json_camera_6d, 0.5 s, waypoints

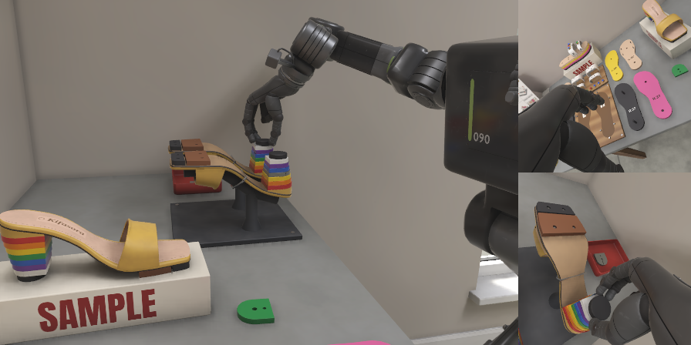R 9 -75 939, -3 96 28, -77 -20 60, 32, tips 15 22 125, 24 69 126, 6 70 126, -10 41 57, -22 42 51. L 271 -71 375, -1 96 27, 94 -8 32, 96, tips 15 12 123, 21 -106 124, 4 -106 125, -13 -107 122, -28 -104 102. Base. Camera 343, 1 -96 -27
{"right": {"position": [0.009, -0.075, 0.939], "rotation": [-0.636, 0.196, -0.747, -0.771, -0.199, 0.605], "gripper": 0.032, "thumb": [0.015, 0.022, 0.125], "index": [0.024, 0.069, 0.126], "middle": [0.006, 0.070, 0.126], "ring": [-0.010, 0.041, 0.057], "little": [-0.022, 0.042, 0.051]}, "left": {"position": [0.271, -0.071, 0.375], "rotation": [-0.332, -0.256, 0.908, 0.943, -0.081, 0.321], "gripper": 0.096, "thumb": [0.015, 0.012, 0.123], "index": [0.021, -0.106, 0.124], "middle": [0.004, -0.106, 0.125], "ring": [-0.013, -0.107, 0.122], "little": [-0.028, -0.104, 0.102]}, "base": [0.000, 0.000, 0.000]}

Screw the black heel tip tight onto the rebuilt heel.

{"right": {"position": [0.010, -0.076, 0.940], "rotation": [0.335, 0.255, -0.907, -0.942, 0.062, -0.330], "gripper": 0.045, "thumb": [0.015, 0.017, 0.125], "index": [0.024, 0.076, 0.126], "middle": [0.006, 0.077, 0.125], "ring": [-0.010, 0.040, 0.065], "little": [-0.021, 0.039, 0.057]}, "left": {"position": [0.272, -0.073, 0.377], "rotation": [-0.332, -0.255, 0.908, 0.943, -0.080, 0.322], "gripper": 0.096, "thumb": [0.015, 0.012, 0.123], "index": [0.021, -0.106, 0.124], "middle": [0.004, -0.106, 0.125], "ring": [-0.013, -0.107, 0.122], "little": [-0.028, -0.104, 0.102]}, "base": [0.000, 0.000, 0.000]}
